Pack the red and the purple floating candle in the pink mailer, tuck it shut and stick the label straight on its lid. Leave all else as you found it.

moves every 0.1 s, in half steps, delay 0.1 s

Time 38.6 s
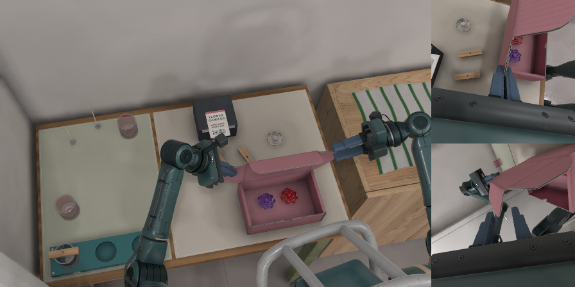C563 R582781389408528474532594489031e643782332 L517798384566574513520500402002e465787310

R508506507547472498500
R508506507549472499500e508472520
R508508507549472499500e511472517
R510508508547474498500e512472513
R508508507549474499500e513474511
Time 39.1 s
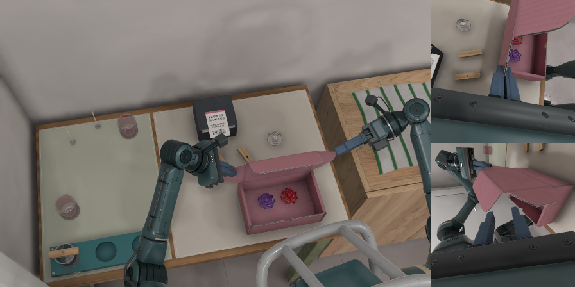C563 R584783391416543467529587539031e643776338 L517798384566574513520500402002e465787310

R509508510549472499500e507480509
R509508510549472499500
R507508509547472498500
R509506510547472498500
R509506512549474499500
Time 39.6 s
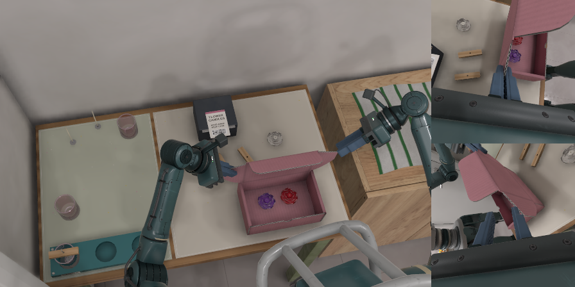C563 R586785393425558469514559579031e644771340 L517798384566574513520500402002e465787310

R509508512549474499500
R507510511547472498500
R500518511547472498500
R495526509543474499495
R486536503534482500500
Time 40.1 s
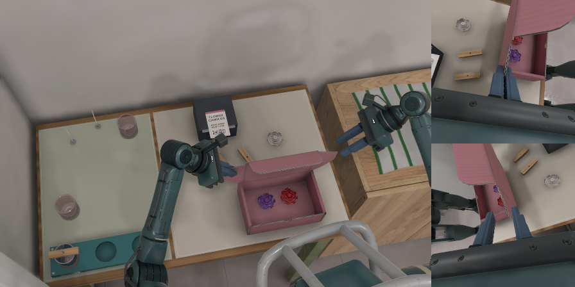C563 R588788396433571480491518598031e646771339 L517798384566574513520500402002e465787310

R477542500523488500490
R472542496511494500500
R470534495
R482520498500500500500
hold
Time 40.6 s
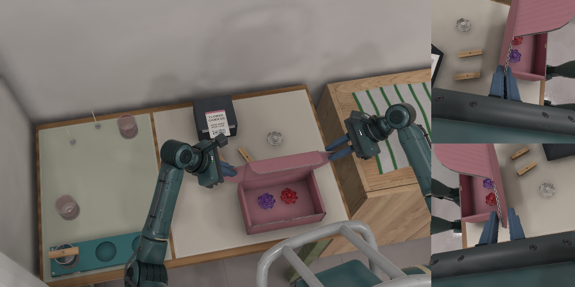C563 R582798396435574487480500598018e645776337 L517798384566574513520500402002e465787310

hold
hold
R500500500500500500482
hold
hold
hold
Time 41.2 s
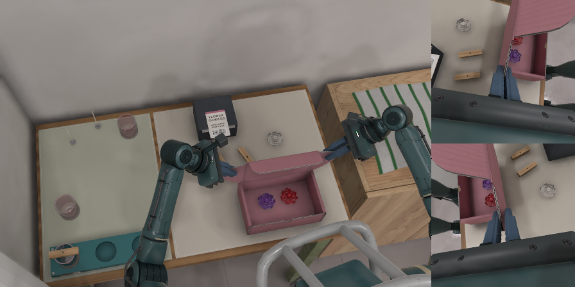C563 R581799396434574487480500598004e644776337 L517798384566574513520500402002e465787310

hold
hold
R501500498500504500500 L501500498500496500500
R499500496500510500500 L501500496500490500500
R500500494500520500500 L502500494500480500500
R501500492500532500500 L503502491500468500500
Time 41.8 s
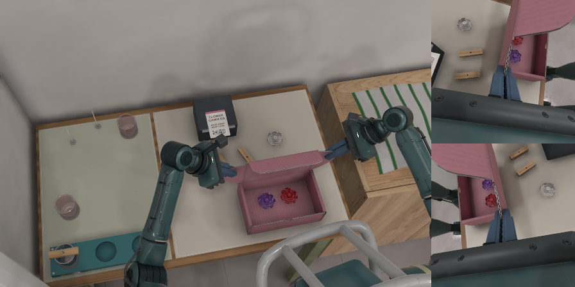C563 R581799396434574489484500599002e645777335 L517798384565574515523500403002e465788309

R500502487500542500500 L507502488500458500500e510532461
R499502485500546500500 L509502486500454500500
R498502487500548500500 L510502489498452499500
R496502488498548499500 L510502489498452499500
R496504488498548499500 L512502490498450499500
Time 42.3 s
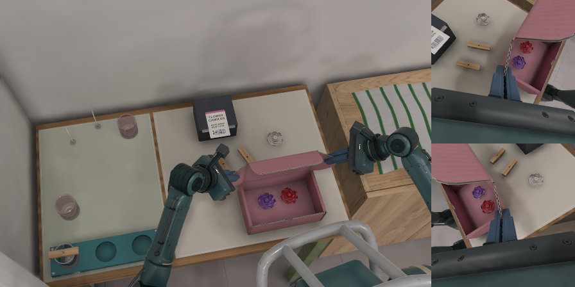C563 R581799393434574515521500598002e654780324 L519798381555574539557500418002e467796299

R494504487498550499500 L514502490497450501500
R492504487498550499500 L515504493497452501500
R491506488499548497500 L515504493498452499500
R490506488499546497500 L515504493498452499500
R490506488498546499500 L517504493500452500500
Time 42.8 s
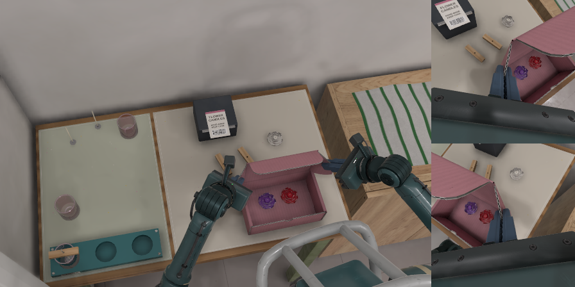C563 R579798389448574543563500577002e657783315 L521798379532574560588500453002e475802292

R488508487502546501500 L517504493502454501500
R486510486504546501500 L520506492504454499500
R486512484508546503500 L520508490509454499500
R485514482511544504500 L521510489513456498500
R486518480516540508500 L520512486520462499500
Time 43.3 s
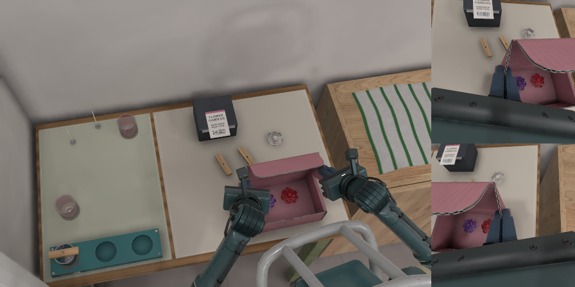C563 R577799386471569566591499541002e647793311 L525799376501569572600501498002e489806288

R489522477524534511500 L519516483526466499500e514510467
R492526474530524511500 L518522479533474501500e486510467
R497530473536514511500 L515526476539486503500e471510458
R499534472540502508500 L511528476540498508500e461508450
R503534475538492501500 L508528477536510511500e448502456
